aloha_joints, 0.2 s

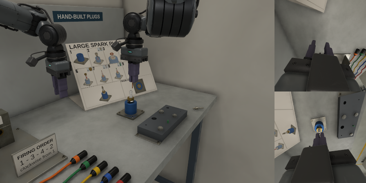R joints 10 0 12 79 -74 -92 108, 442 -236 151, -2 1 -100, -72 -69 0, 4. L joints 33 7 -53 59 -68 -57 52, 441 40 112, 0 0 -100, -85 -52 0, 33. Torso joints 737. Base. Camera -300 -93 387, 91 -19 -36, -20 -98 1
[0.584, 0.118, -0.920, 1.033, -1.181, -0.999, 0.902, 0.35, 0.182, 0.000, 0.207, 1.379, -1.283, -1.598, 1.890, 0.04, 0.737, 0.000, 0.000, 0.000]

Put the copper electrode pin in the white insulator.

[0.584, 0.118, -0.919, 1.035, -1.184, -1.000, 0.904, 0.35, 0.177, 0.004, 0.177, 1.383, -1.227, -1.586, 1.862, 0.00, 0.736, 0.000, 0.000, 0.000]
